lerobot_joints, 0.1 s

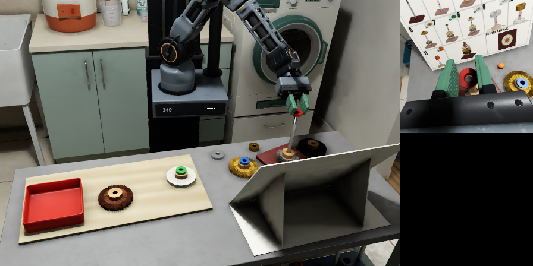R joints -49 25 106 -97 42 -56, 521 336 221, 90 2 -43, 3 -100 0, 29. Torso joints 524. Camera 1489 -114 814, -82 12 -57, 12 99 4
{"j1.pos": -48.6, "j2.pos": 25.0, "j3.pos": 106.4, "j4.pos": -97.2, "j5.pos": 41.9, "j6.pos": -55.7, "grip.pos": 30, "t1.pos": 524.3}

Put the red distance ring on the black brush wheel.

{"j1.pos": -52.3, "j2.pos": 24.5, "j3.pos": 103.7, "j4.pos": -92.3, "j5.pos": 43.3, "j6.pos": -60.6, "grip.pos": 0, "t1.pos": 524.2}
